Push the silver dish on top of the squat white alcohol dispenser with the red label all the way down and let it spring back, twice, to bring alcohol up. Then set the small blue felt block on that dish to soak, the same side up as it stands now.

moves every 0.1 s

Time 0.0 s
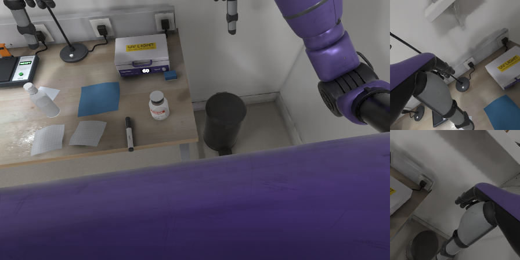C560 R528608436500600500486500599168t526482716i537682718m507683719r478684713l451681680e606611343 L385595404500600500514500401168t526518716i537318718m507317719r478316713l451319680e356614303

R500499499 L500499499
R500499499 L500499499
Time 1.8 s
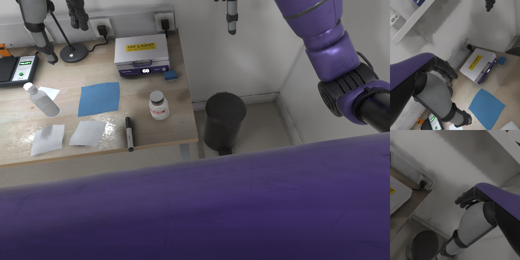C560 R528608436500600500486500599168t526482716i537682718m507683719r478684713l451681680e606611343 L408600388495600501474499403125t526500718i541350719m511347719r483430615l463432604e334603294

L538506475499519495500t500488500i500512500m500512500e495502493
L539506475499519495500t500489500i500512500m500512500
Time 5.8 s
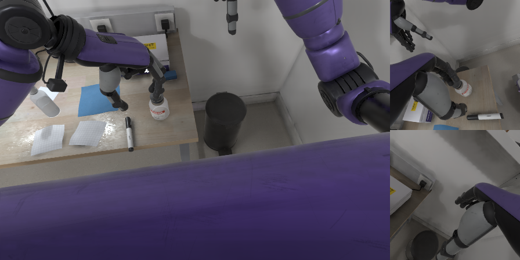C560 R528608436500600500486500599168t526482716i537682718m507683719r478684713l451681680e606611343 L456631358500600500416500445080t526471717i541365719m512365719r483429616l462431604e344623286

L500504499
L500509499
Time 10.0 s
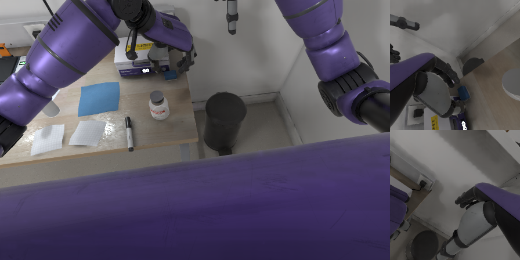C560 R528608436500600500486500599168t526482716i537682718m507683719r478684713l451681680e606611343 L476652411481596521406488469059t526461717i541376720m511375719r483430615l462431604e374611313

L499519499t500489500i500512500m500512500
L500508499t500490500i500513500m500512500
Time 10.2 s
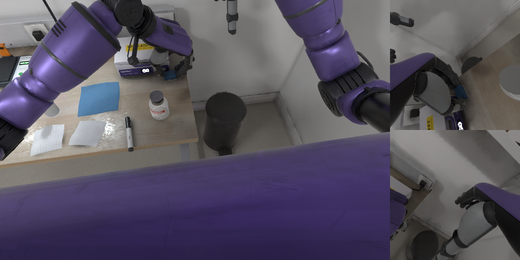C560 R528608436500600500486500599168t526482716i537682718m507683719r478684713l451681680e606611343 L476655411481596521406488469044t526455718i541384720m511384719r483430615l462431604e374613312

Lt500503500i500501500m500499500
Lt501497499i500501499m500501499r500500499l501500499
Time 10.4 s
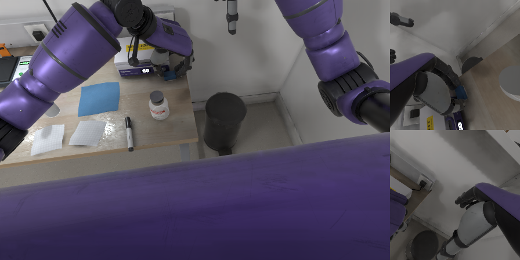C560 R528608436500600500486500599168t526482716i537682718m507683719r478684713l451681680e606611343 L476655411481596521406488469045t525456718i542385720m511384720r483430615l462431604e374613312

Lt502492498i499502498m500502498r500499495l501499496
Lt502488498i499504499m500505499r500500495l501499495
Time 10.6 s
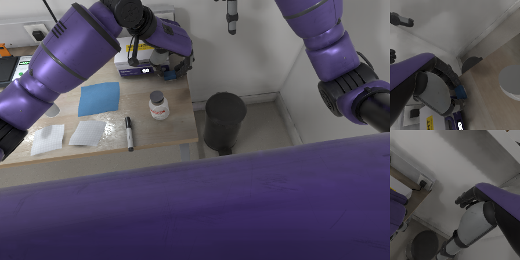C560 R528608436500600500486500599168t526482716i537682718m507683719r478684713l451681680e606611343 L476655411481596521406488469044t526455717i541385719m511384719r483429612l463431601e374614312

L500500499m500504499r500500495l501499496
L500495499i500505499m500505498r500500495l501499496
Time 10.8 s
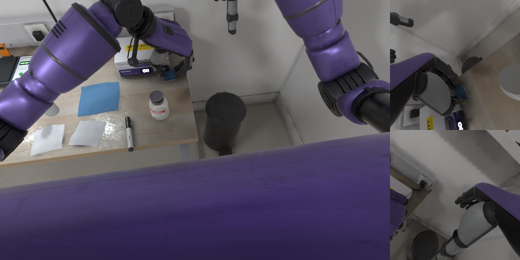C560 R528608436500600500486500599168t526482716i537682718m507683719r478684713l451681680e606611343 L476655411481596521406488469043t526454717i541385719m511384719r483430609l463430599e374613312

L501488497r500499495l501499496
L505478489500499500500t501490498i499506499m500506499r500499495l501499496
